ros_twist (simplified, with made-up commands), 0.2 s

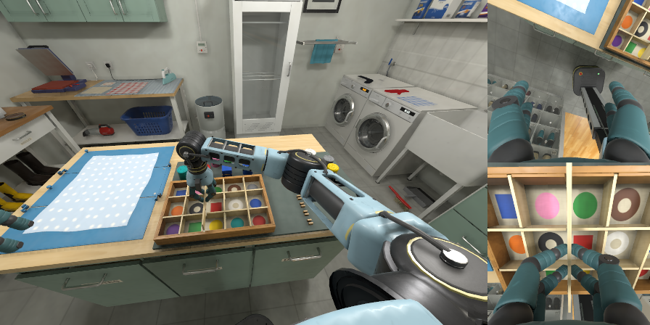R 523 -74 96, 0 0 -100, -34 -94 0, 0, tips 19 -6 130, 19 8 130, -19 8 131, -19 -6 131. L 383 287 339, 0 0 -100, 0 -100 0, 112, tips 19 66 131, 19 -66 131, -19 -66 131, -19 66 131. Base. Head -26 41. Camera 129 -36 581, 67 -34 -66, -45 -90 0

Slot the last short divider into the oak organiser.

right_twist: {linear: {x: -0.002, y: 0.003, z: -0.022}, angular: {x: -0.05, y: 0.10, z: 0.02}}
right_gripper: {position: 0.000}
right_thumb: {thumb_x: 0.000, thumb_y: 0.000, thumb_z: 0.000}
right_index: {index_x: 0.000, index_y: 0.000, index_z: 0.000}
right_middle: {middle_x: 0.000, middle_y: 0.000, middle_z: 0.000}
right_ring: {ring_x: 0.000, ring_y: 0.000, ring_z: 0.000}
left_twist: {linear: {x: 0.000, y: 0.000, z: 0.000}, angular: {x: 0.00, y: 0.00, z: 0.00}}
left_gripper: {position: 0.112}
left_thumb: {thumb_x: 0.000, thumb_y: 0.000, thumb_z: 0.000}
left_index: {index_x: 0.000, index_y: 0.000, index_z: 0.000}
left_middle: {middle_x: 0.000, middle_y: 0.000, middle_z: 0.000}
left_ring: {ring_x: 0.000, ring_y: 0.000, ring_z: 0.000}
cmd_vel: {linear: {x: 0.000, y: 0.000}, angular: {z: 0.00}}
head: {pan: 0.00, tilt: 0.00}
